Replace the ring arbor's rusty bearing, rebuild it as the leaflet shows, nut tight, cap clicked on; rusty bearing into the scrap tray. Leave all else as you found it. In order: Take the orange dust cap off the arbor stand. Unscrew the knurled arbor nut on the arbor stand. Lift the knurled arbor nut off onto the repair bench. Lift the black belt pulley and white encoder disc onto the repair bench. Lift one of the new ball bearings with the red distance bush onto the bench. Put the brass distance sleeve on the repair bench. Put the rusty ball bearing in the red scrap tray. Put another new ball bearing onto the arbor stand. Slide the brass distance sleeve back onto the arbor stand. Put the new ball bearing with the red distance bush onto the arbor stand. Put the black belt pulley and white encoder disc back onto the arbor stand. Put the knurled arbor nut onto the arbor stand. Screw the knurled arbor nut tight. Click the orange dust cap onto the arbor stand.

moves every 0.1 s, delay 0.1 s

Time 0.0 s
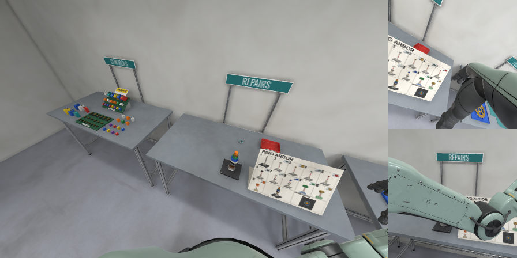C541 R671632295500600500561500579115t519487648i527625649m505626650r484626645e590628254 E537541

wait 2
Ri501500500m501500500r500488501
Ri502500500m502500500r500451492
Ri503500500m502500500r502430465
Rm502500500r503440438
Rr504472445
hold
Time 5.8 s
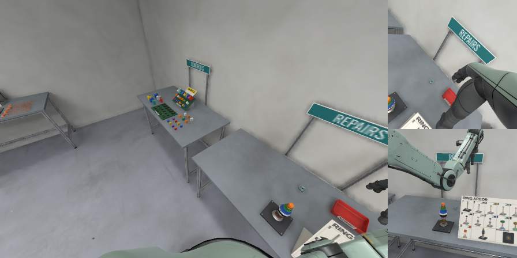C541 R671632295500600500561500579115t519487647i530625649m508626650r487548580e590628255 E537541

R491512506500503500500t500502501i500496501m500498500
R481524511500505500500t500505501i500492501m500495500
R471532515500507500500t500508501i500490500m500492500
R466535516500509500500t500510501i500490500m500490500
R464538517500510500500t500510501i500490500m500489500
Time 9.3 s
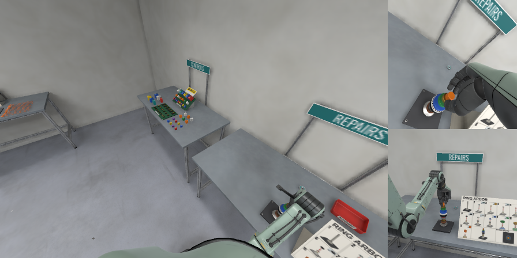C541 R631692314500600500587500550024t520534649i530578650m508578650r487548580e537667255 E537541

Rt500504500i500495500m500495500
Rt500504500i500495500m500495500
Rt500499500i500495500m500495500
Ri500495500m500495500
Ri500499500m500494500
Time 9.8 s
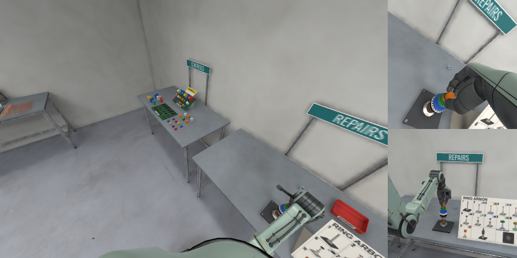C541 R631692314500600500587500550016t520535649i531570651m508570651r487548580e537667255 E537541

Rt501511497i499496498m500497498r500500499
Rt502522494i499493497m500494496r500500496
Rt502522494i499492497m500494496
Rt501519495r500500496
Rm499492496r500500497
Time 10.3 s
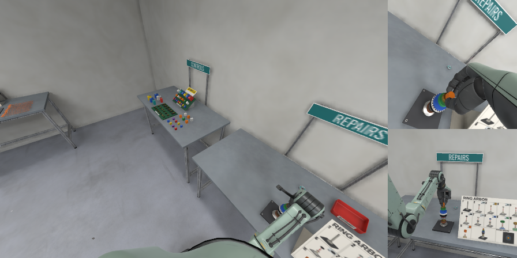C541 R631692314500600500587500550012t520538648i531570650m508570650r487548576e537667255 E538541

Rt501518494i498491497r500500497
Rt501520494m499491496r500500497
Rt502522492i498490496r500501497 E498500
Rm500491496r500501497 E483503
Rr500501497 E456508
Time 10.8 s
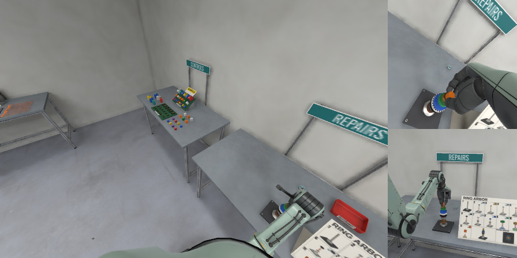C541 R627692318500600500585500553012t520539648i531570649m508569649r487549570e536667256 E535541

Rt502522493 E422515
Rr499501498 E392521
E372524
E365525
Rr500502499 E373524
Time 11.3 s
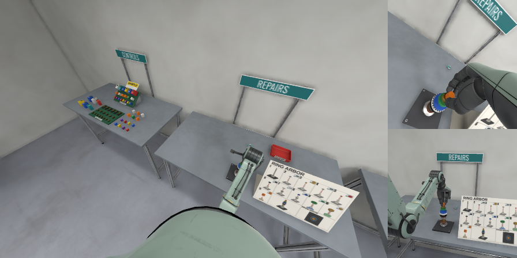C547 R562690372500600500546500589012t520538648i531570649m508569649r486550568e516664272 E504547

E395520
E428513
hold
hold
hold
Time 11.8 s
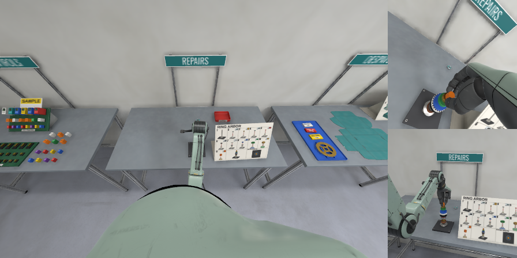C551 R503688386500600500508500600012t520538648i531570649m508569649r486552567e498663276 E482551

hold
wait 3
R499495501t502525491i498489496m499490495
R499490501
R499484502
R497484504
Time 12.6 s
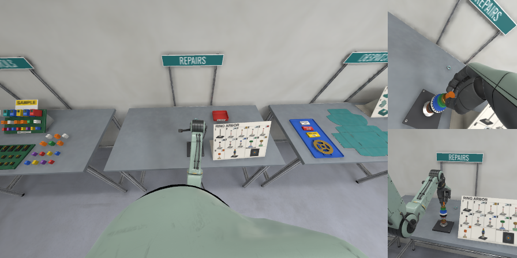C551 R502686386500600500508500600011t519539648i531570649m508569649r486552567e498662278 E482551

R491497509500499500500
R484513514499498500500
R480526519499497500500
R478534522500496500500
R477539522501496500500
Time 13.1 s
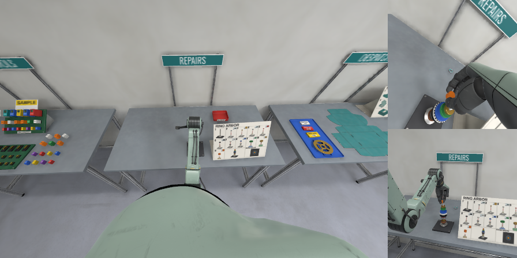C551 R495690394500600499504501600011t519540648i531570649m508569649r486552567e496660283 E482551

R477539522501497500500
R477539522501497501500
R478539522501496501500
R479539520502496500500
R481539519502497500500
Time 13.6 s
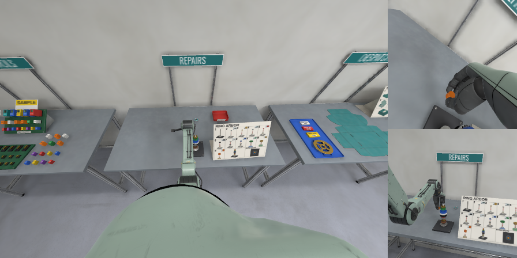C551 R481714407500600499496501600011t519540648i531570649m508569649r486552567e492655292 E482551

R484538515501498500500
R487536512501498500500t504523492i497488496
R492533507
R497528502
R500519500
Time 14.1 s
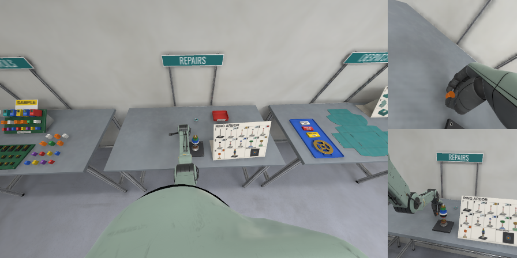C551 R475732413500600499494501600011t520539648i531570650m507569649r486552567e490649302 E482551

R500510500t502520493i498489496m500491496
R500504500t501508498i499495499m500496499
Rt500499500i500501500m500501500
hold
Ri500501500
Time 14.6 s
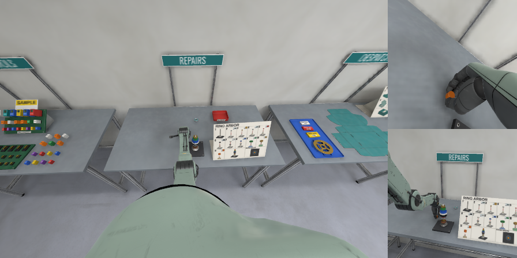C551 R475736413500600500494500600014t520538648i531571650m508570650r486552567e489648303 E482551

Rt500500499i500501500m500501500
Rt500498500i500503500m500502500
Rt500494500i500508500m500508500r500499502
Rt500492501i499511500m500511500r500497507
Rt500495500i499511499m500508500r500497508
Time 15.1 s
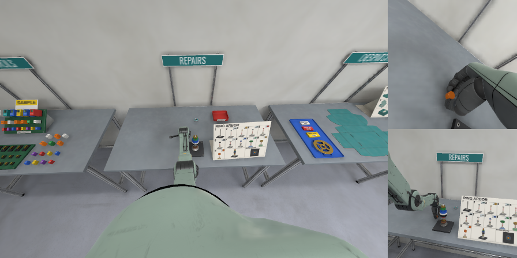C551 R475736413500600500494500600023t519534648i531576650m508576649r486551568e489648303 E482551

Rt500499500m501503500r500498508
Ri500502500r500499506
Rt500502500i500497501
hold
Rr500500501
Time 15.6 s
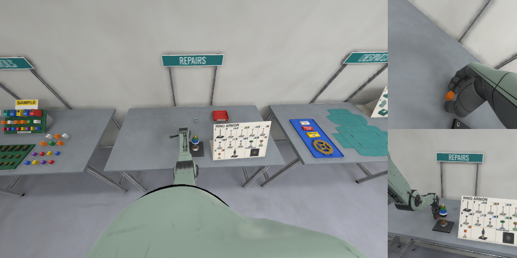C551 R475736413500600500494500600032t519531648i530583650m508581649r486548579e489648303 E482551

Rt500505499m500498499
Rt500499500i501499500m500500501
R500499500t500497501i501501500m500502501
R501489499500501500500t500492501i501505500m500506501
R503476498500503500500t500492500i500507500m500507500
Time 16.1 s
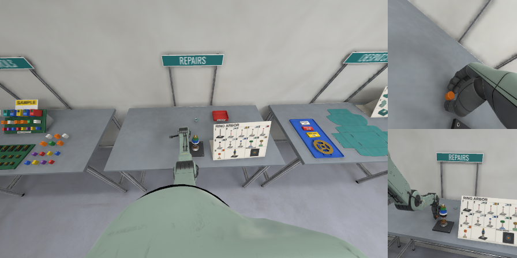C551 R476734412500600500494500600034t519530649i531583650m509583650r486548580e490649301 E482551

R506469494500509500500
R511468489500515500500
R513470486500517500500
R514473487500518500500
R514475488499518499500
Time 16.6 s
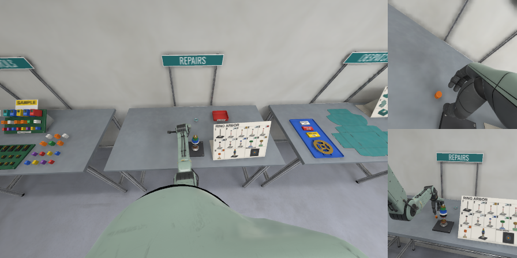C551 R481717407499600501520499598045t519524648i531588650m509588650r486548580e490656291 E482551

R513476488499518499500
R513476487499518500500
R513475487499518500500
R514475487499518499500
R514475487499518499500
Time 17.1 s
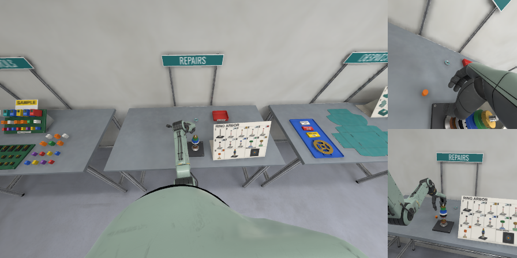C551 R488704400499600501552500586045t519524648i531588650m509588650r486548580e489658287 E482551

R513475487499519499500
R513475487499519499500
R514475488499518500500
R514475488499518500500
R514476487499518499500
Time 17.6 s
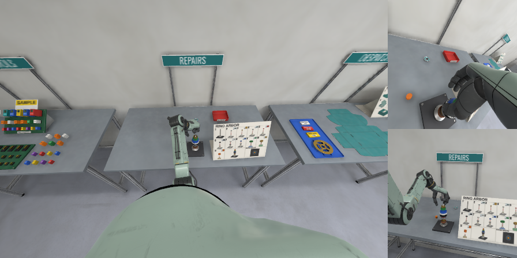C551 R496690393499600501578500563045t519524648i531588650m509588650r486548580e488657288 E482551

R513477487499518499500
R512482489499517500500
R510489490499515500500
R508504493499510499500
R504520497499505499500
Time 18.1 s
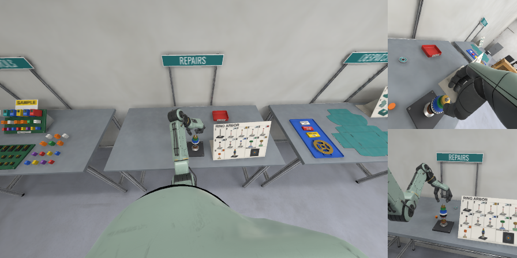C551 R502683387500600501592500539045t519524648i531588650m509588650r486548580e488656291 E482551

R501527499
R500524500
R500514500
R500505499
R500500500
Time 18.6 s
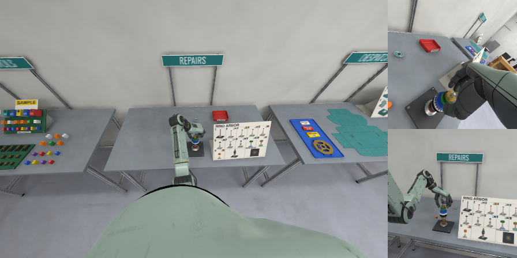C551 R502693386500600500593500537045t519524648i531588650m509588650r486548580e488657288 E482551

Rt500501500i500498500m500498500
Rt500505500i500495500m500495500
Ri500494500m500494500
Ri500494500m500494500
Rt500503500i500494500m500494500
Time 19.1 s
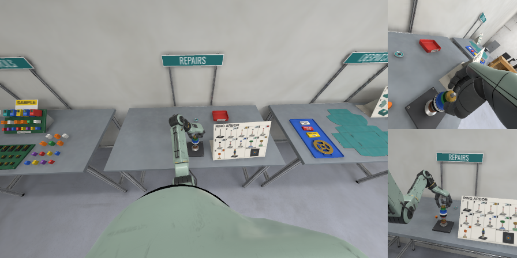C551 R502693386500600500593500537033t520529648i531581650m508581650r486548580e488657288 E482551

Rt500503501i500494500m500494500
Rt500503500i500494500m500494500
Rt500504500i500494500m500494500
Rt500505500i500494500m500499500
Rt499500500i500494500
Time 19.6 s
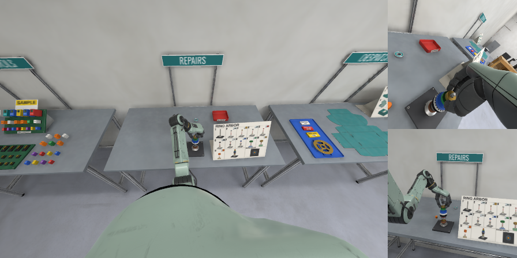C551 R502693386500600500593500537023t520532649i531574650m509575651r486548580e488657289 E482551

Rt500508498i499496498m499494497r500500499
Rt501517495i498492497m499489496r500500497
Rt502523493i498490496m499487495r500500496
Rt502519494i498491497m500490496
Rr500500497
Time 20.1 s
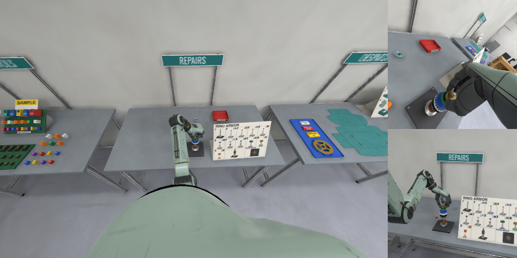C551 R502693386500600500593500537020t520534648i531573650m508574650r486548575e488657288 E482551

Rt502518495r500500497
Rr500500497
R500500500500499501500r500501497
R500500500500486501500r500501497
R500500500500470500500
R499500500500463500500t500520494i499490496r500501497
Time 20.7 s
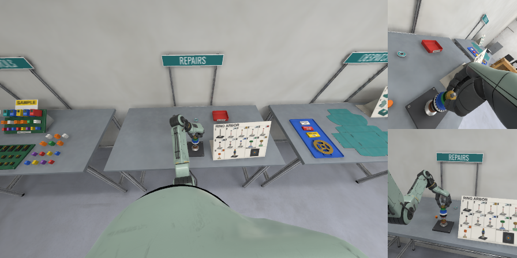C551 R502693386500600499582500557020t523534648i530573650m508573649r486549570e490660284 E482551

R499500500501463500500t497523493i498488496m499490496
R499500500501464500500t494525492i498485495m499489496r500501498
R500500499500465500500t493525491m500489495r500502499
R501500499500466501500t491524491
R501500499500466501500t490524491
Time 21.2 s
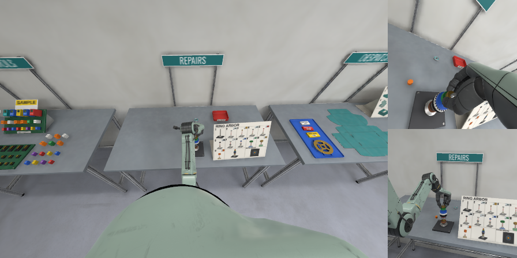C551 R502693386501600500529500596017t528536648i531572650m508573649r486552568e496663275 E482551

R501500499500466501500
R502500500500466501500
R503500500500467501500t495525491i498490496m499486494
R503500500500467501500
R504500501500465500500
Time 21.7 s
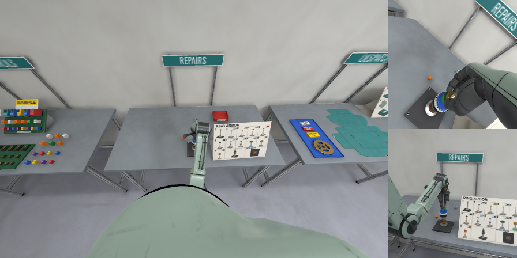C551 R502693386500600500472500596018t521535648i531570649m508575650r486552568e502662279 E482551

R504500501499463500500
R504500502499462500500
R504500503499461501500
R504500503499460501500
R503500503499460500500
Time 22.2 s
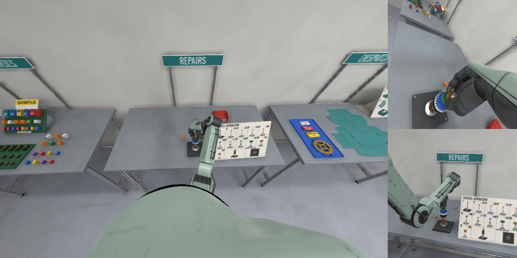C551 R502693386500600501412500547018t521535648i531570649m508575650r486552568e510653295 E482551

R503500504499460500500
R502500504499460500500
R502500504499461500500
R501500504499466500500t496518495i498494498m500489496
R500500504499480499500t499505499i500498500m500497499
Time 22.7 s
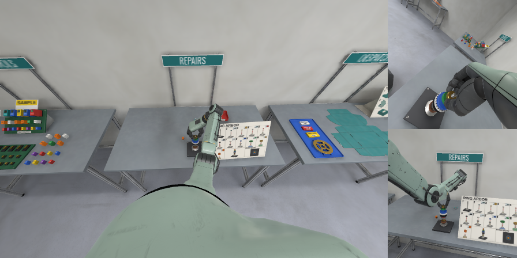C551 R502693386499600501402499482018t521536648i531570649m508575650r486552568e512636315 E482551

R500500504t500499500i500500499m500499500
R500500504500501499500i500500499m500501500
R500500503500506500500t498499500
R500500502499520500500t498499500i499500500m500501500
R500500501499533499500t499497500i499501500m500503500
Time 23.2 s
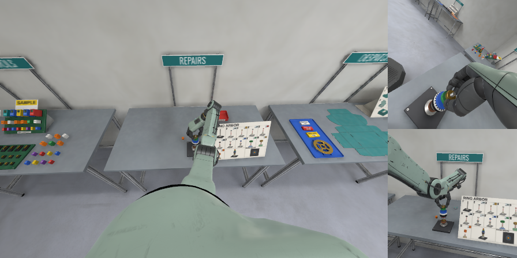C551 R502693386500600500401500484024t521533648i532575650m508577650r486552568e512638313 E482551

R500500500500540499500t499494500i499507500m500506500r500498504
R501500499500543500500i499508500r500497507
R500500499500543501500t499498500i498508500r500497508
R500501499500543501500t499501500i499503500r500499507
R500501499500542500500r500500505
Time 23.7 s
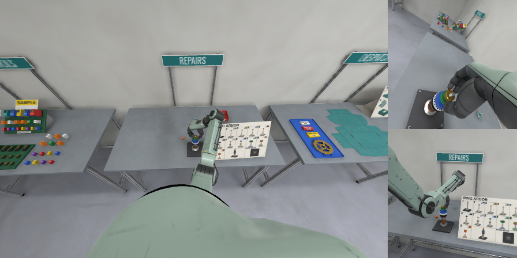C551 R502693387500600500414500551036t520528648i530584650m508582650r486549575e509654292 E482551

R499501499500540500500i500498500r500500503
R499501499500538500500
R500501499500537500500
R500501500500536500500
R500501499499535499500
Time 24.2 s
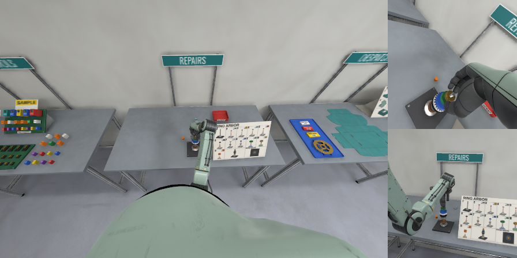C551 R502693387499600500476499597034t519529649i530582650m508583650r486549579e501662278 E482551

R500501499499535499500
R499500500500535499500
R499501500500534499500
R500501500500535499500
R500501500500536500500
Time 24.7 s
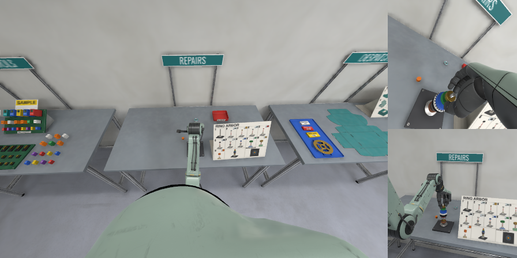C551 R502693387500600500540500592034t519529649i530582650m508583650r486549579e495663275 E482551

R500500500500536500500
R500501500499537499500
R500500500499538499500
R500500500499540499500
R500500500499542499500m500499499
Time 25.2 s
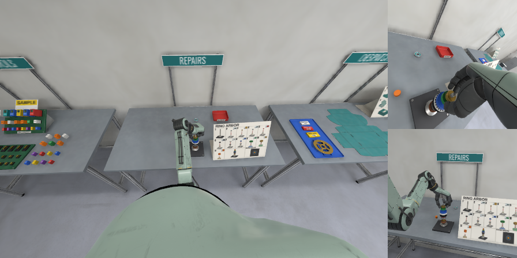C551 R502693386499600500586501550034t519529649i530582650m508583650r486549579e489658287 E482551

R500500500499543499500t500504500i500497500m500495499
R500499500499542499500i500496500m500495500
R500498500499531499500t500504500
R500498499499514499500t500504500i500496500m500496500
Rt500504500i500496500m501500500
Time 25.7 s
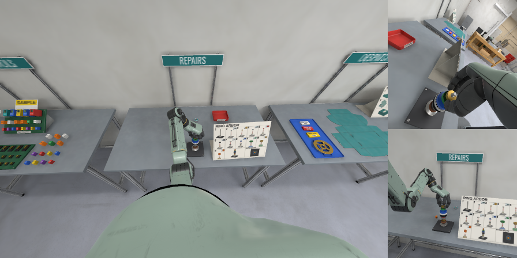C551 R502693386500600500599500486026t519533649i530578650m508578650r486549579e485648302 E482551

R501499499500501500500t500499500i500496500
Rt500501500i501500500m500499500
Rt501512497i500496499m499493498r500500499
Rt502520495i499493498m499490497r500500496
R500500500500489500500t501512497i499496499m500495498
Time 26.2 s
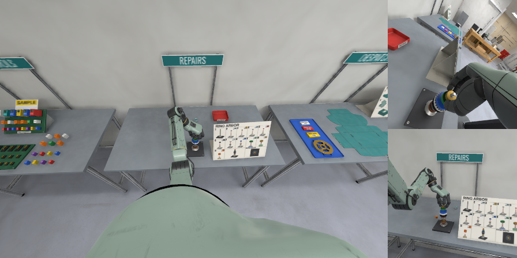C551 R502693386500600500599500485023t520534649i531575650m508576650r486549579e485648303 E482551

R500500500500472500500t501512497m500495498r500500496
R500500499500462500500t500513497i499496499m500494498r500500497
R501500499500458500500t500513496i499495498m500493497r500500497
R501500500500458500500t499514496i499494498r500501497
R501500500501460500500t499516495r500501497
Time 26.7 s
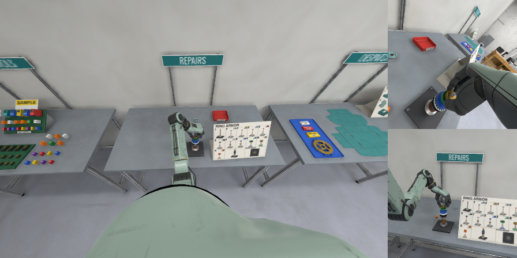C551 R502693386500600499590500543021t521535649i530575649m508575649r486549573e489658286 E482551

R501500500501461501500t499515496r500501497
R501500500501463501500r500501497
R501500501501464500500t498514496
R501500501501465500500
R501500501501466501500r500501499
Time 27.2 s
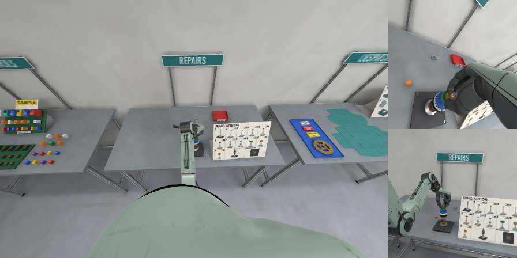C551 R502693386501600499534500594021t521535648i531575649m508575649r486550568e495663275 E482551

R501500501500467501500
R501500501500466501500
R501500501500466501500
R501500501500466501500
R501500501500465501500
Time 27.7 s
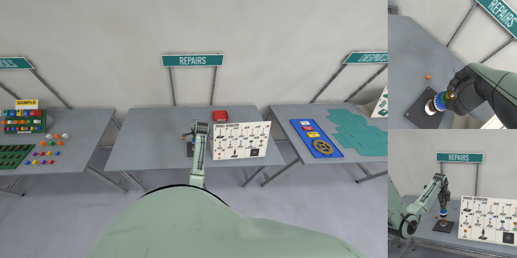C551 R502693386501600499477501597021t521535648i531575649m508575649r486551568e502662278 E482551

R501500501500463501500
R501500501500462501500
R501500502500461501500t497514496i499495499m500495498
R501500502499459501500
R500500502499457500500
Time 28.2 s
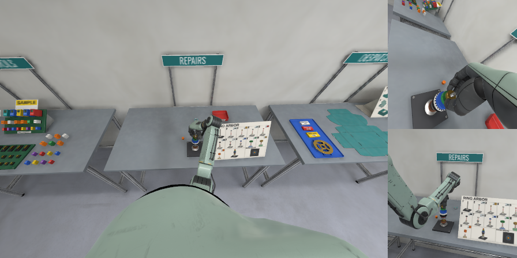C551 R502693386500600500414500552021t521535648i531575650m508575649r486551568e509653294 E482551

R500500502500457500500
R500500502499458501500
R500500502499459501500
R500500501499463500500t497510498i499496499m500495499
R499500501499477500500t499503499i500499499m500498499
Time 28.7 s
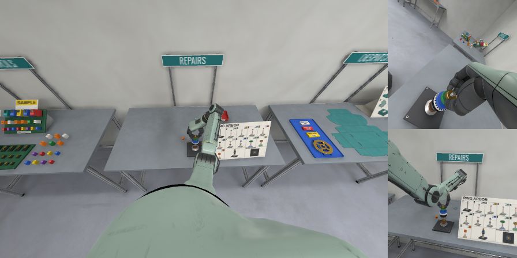C551 R502693386500600501401500483021t520536648i531575650m508576649r486551568e512636315 E482551

R499500501t500499500i500501500m500500499
R499500501500500499500m500501500
R500499500500505499500t500499500i500501500m500501500
R500500500500518500500t500499500m500501500
R500500500500532500500t500497500i500503500m500503500
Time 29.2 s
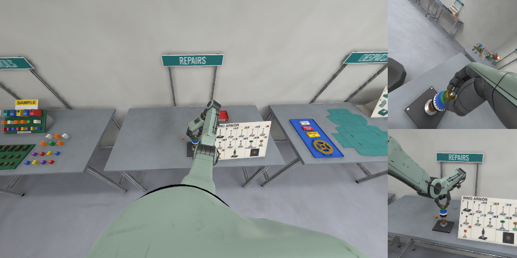C551 R502693386500600500403500477025t520534648i531578650m508577649r486551568e512637313 E482551

R500500500500539500500t500496500i499504500m500504500
R500500499500542501500t501496500
R499500499500543501500t500499500i500503500m500503500r500498504
R499500499501542500500r500497507
R500501500501541500500r500498509
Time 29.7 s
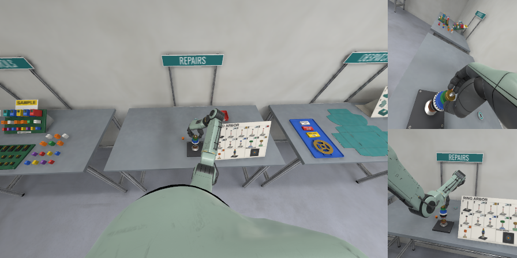C551 R502693387500600500418500557034t520530649i531582650m508582649r486549571e509654293 E482551

R500501500500540500500t499500500r500499507
R499500500500538500500r500500505
R500500499501537499500
R500500499501536499500
R499500500500535500500
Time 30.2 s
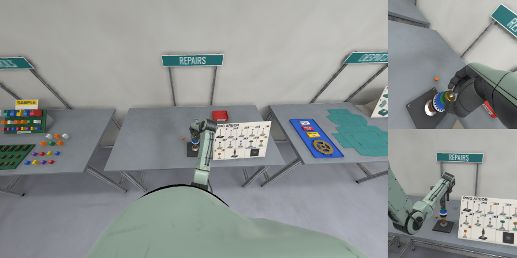C551 R502693386500600500469500595034t520530649i531583650m508582649r486548579e501662278 E482551

R499500500500534500500
R500500501500534499500
R500501500500534499500
R500501500500534499500
R499500500500535499500
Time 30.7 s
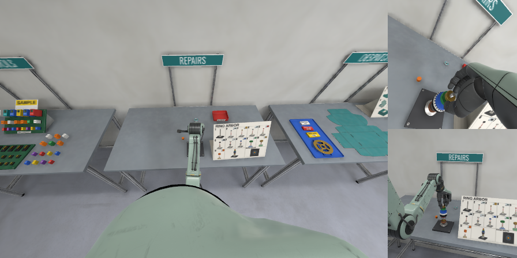C551 R502693386499600500533500594034t520530649i531583650m508582649r486548579e495663275 E482551

R499500500500535499500
R500500500499536499500
R500500501499538499500
R499500501499540499500
R499500501499542499500
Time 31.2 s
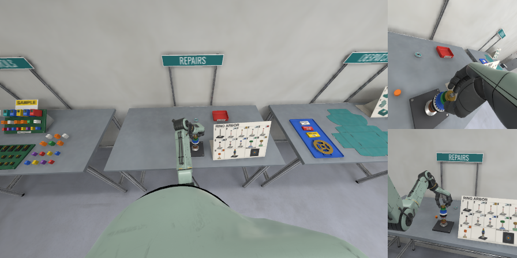C551 R502693386499600500586500551034t520530649i531583650m508582649r486548579e489658286 E482551

R500499500499542500500t500503500i500497500m500497500
R500499500499541500500t500505500i500495500m500496500
R500499500499531499500
R500499500499515499500t500504500i500495500m500496500
R500499499499504500500t500499500i500495500m500496500
